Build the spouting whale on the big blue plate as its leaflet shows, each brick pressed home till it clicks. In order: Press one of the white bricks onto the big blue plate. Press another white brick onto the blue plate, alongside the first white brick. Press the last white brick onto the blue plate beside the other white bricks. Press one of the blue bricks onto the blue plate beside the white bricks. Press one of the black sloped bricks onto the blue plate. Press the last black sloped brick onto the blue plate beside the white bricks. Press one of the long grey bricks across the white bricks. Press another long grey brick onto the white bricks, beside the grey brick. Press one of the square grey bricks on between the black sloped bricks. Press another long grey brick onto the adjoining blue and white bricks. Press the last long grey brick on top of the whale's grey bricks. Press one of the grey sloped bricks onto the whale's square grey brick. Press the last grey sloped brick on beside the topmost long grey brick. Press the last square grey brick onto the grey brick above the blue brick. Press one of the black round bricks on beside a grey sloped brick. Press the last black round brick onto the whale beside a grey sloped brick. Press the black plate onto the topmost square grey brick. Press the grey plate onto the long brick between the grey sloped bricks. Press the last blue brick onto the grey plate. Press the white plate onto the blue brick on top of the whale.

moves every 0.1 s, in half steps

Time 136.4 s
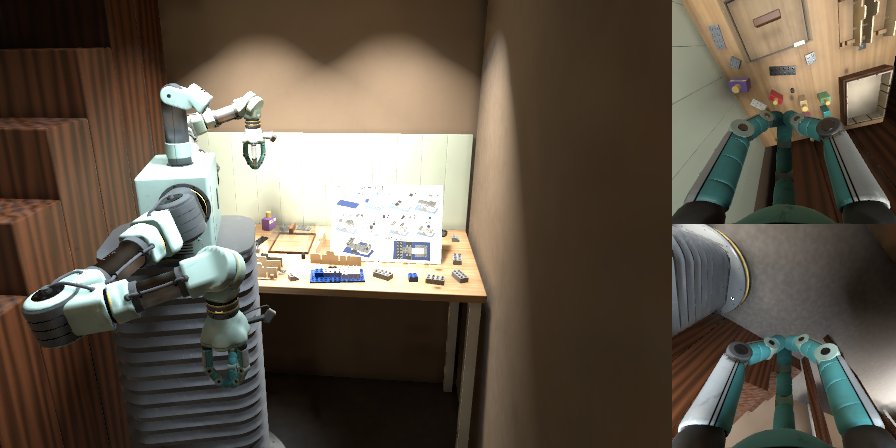C521 R445663461501600500499500400000t500494646i505505647m492505647e378617446 L417625749500600500512500401000t500507646i505495647m492496647e357586721

R488516490
hold
hold
hold
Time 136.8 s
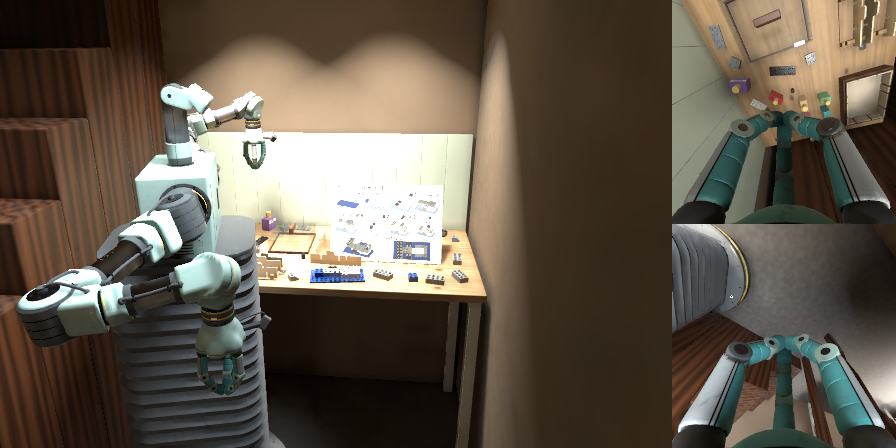C521 R444665460500600500498500400000t500494646i505505647m492505647e376617446 L417625749499600500511500401000t500507646i505495647m492496647e357586721

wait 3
R500500500
R501500502i496498498
hold
R500498500
hold
hold
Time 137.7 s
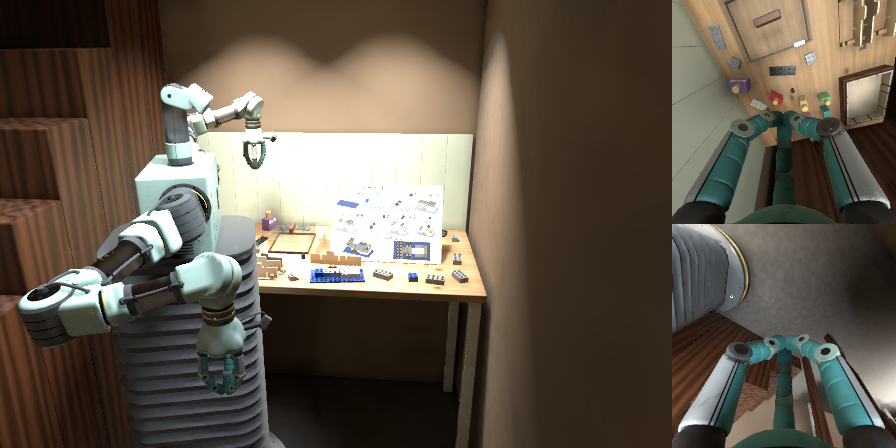C521 R444665460500600500499500400000t500494646i505506647m492505647e376617446 L417625749499600500511500401000t500507646i505495647m492496647e357586721

B501500500
B505500499
B512501497
B520501494
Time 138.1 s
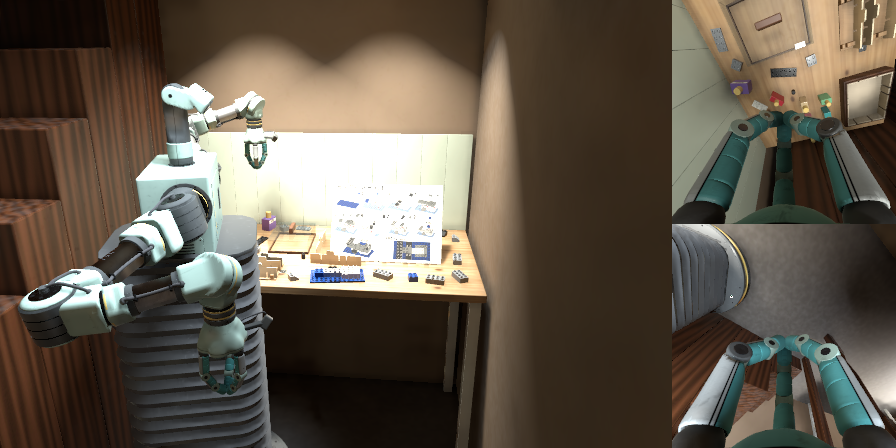C521 R446665460501600500498500400000t500494646i505506647m492505647e378617447 L420625749500600500511500401000t500507646i505495647m492496647e359586721

L507500501500500500500 B527501492
B534501491
B540501490
Ri495497498 Lm505502498 B546501488
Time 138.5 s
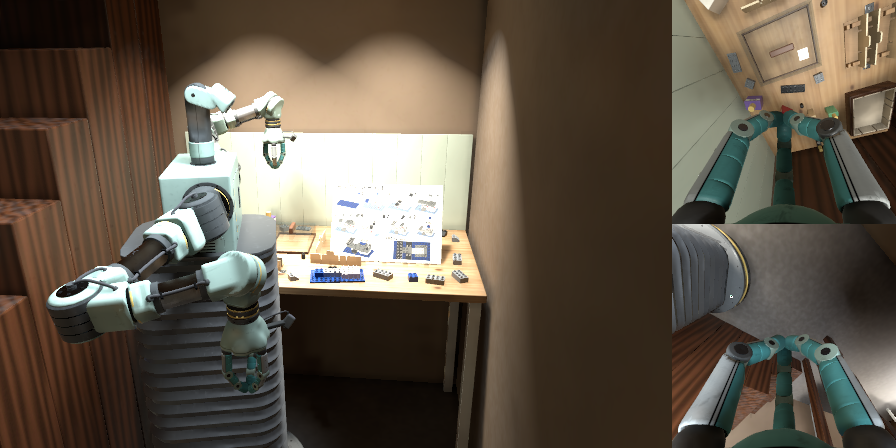C521 R457665461500600500495500400000t500494646i505506647m492505647e388617449 L440625751500600500508500400000t500507646i505495647m492496647e376587724

L502498499 B551501486
Ri495497497 B555502485
B559502484
Rt500503498 B563502483
